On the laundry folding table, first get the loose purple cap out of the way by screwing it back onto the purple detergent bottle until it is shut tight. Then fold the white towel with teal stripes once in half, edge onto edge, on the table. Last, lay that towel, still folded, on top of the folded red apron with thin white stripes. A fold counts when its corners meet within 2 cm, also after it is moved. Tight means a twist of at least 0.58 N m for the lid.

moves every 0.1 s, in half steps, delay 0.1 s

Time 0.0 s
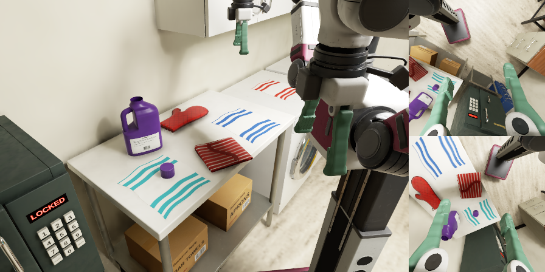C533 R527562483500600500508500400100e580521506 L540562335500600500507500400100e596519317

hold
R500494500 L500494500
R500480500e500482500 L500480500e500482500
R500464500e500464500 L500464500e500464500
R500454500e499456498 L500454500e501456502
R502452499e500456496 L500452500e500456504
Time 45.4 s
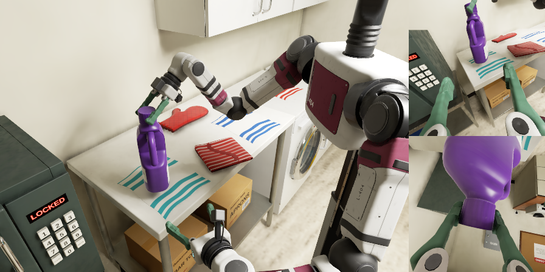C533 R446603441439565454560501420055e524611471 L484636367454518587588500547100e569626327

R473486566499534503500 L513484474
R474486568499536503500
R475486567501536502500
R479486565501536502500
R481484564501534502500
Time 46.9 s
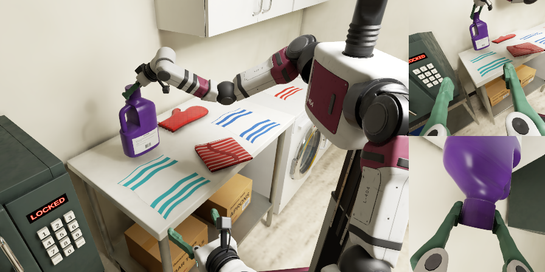C533 R423604496429565527464500407055e516598477 L486632359453517587588500547100e571624322

R501484555503534501500
R502486549501532502500
R505490541501528502500
R508492530501522502500
R509494520501516502500
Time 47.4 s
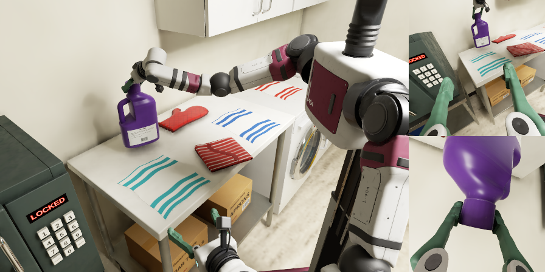C533 R420605512440564548438500422055e511589475 L486632359454517587588500547100e571624322

R508494509
R509494500500502500500
R510490494
R509486492
R509484492501500502500
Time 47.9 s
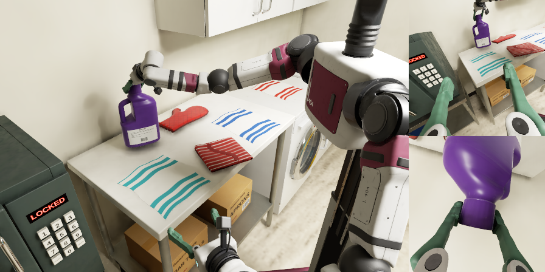C533 R420608515444564552432500427055e510587475 L486632359454517587588500547100e571624322

hold
hold
R509484495
L509498495
L509498492
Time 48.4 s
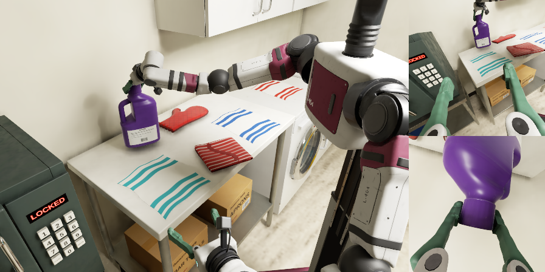C533 R420608515444564552432500427055e510587475 L486632359454517587588500547100e571624322

hold
hold
hold
R510490494
R510496494
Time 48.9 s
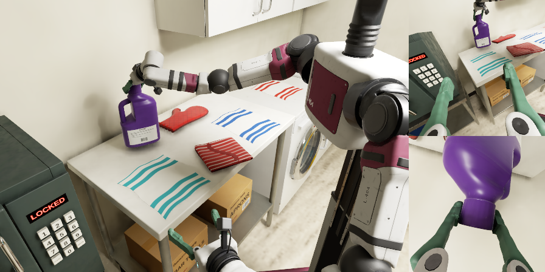C533 R420607515444564552432500427055e510587475 L486632359454517587588500547100e571624322

R510504494
R510506494
R510506494
R509504492498500501500
R509502492
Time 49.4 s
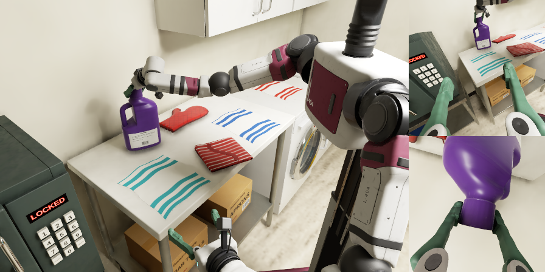C533 R421613515444564552432500427055e511589475 L486632359454517587588500547100e571624322

R509502492
R510498494
R507508496501500502530
R506510499500500500500
hold
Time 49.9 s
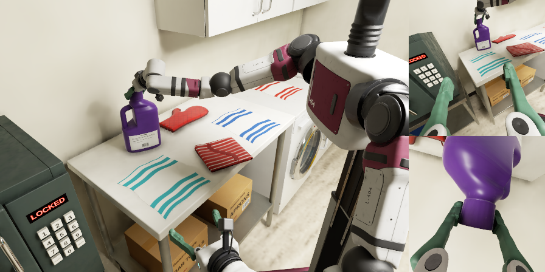C533 R421614515443564552432500427055e511590474 L487632358453517587588500547100e571624322

hold
hold
hold
hold
hold
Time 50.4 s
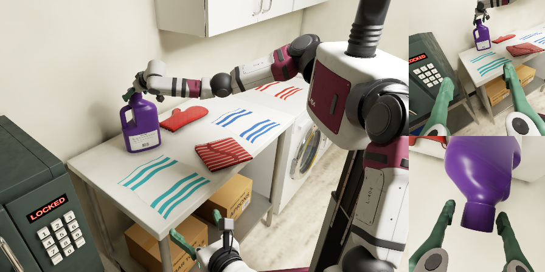C533 R421615515443564552432499427085e511590474 L487632358453517587588500547100e571624322

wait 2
R500500500
hold
R502496499 L497500502503498498460
R506490494 L489498504508492498460
R510478490 L474496503518482495460
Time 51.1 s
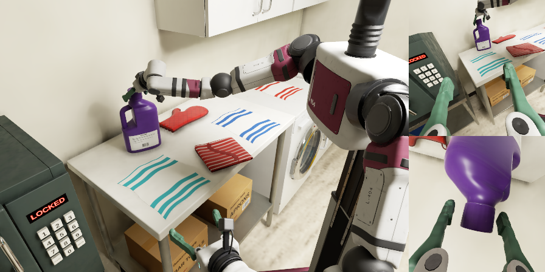C533 R422615515443564552432500427085e511590474 L487632358453517587588500547100e571624322

R517466486 L461492499527466491460
R522458483 L450490493534454488460
R525454479501500497500 L446490485538450486467
R526452474499494494500 L444490474541448484500
R526458469499486489500 L445492464543448483500
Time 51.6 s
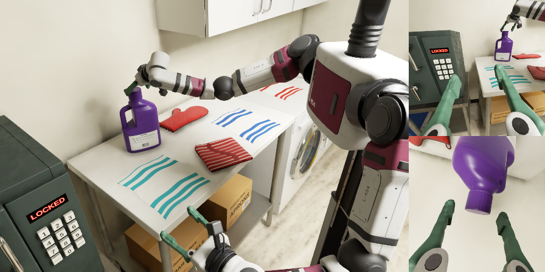C533 R426606510444564552432500426085e513594475 L476630357428501569567476570065e574629331

R525466467498478485500 L449494455545450482500
R524472466497470479500 L455498452546452483500
R522478465499462478500 L457502453547452482500
R519482464498458480500 L459504452547452481500
R514488464498456485465 L459504456540450482500
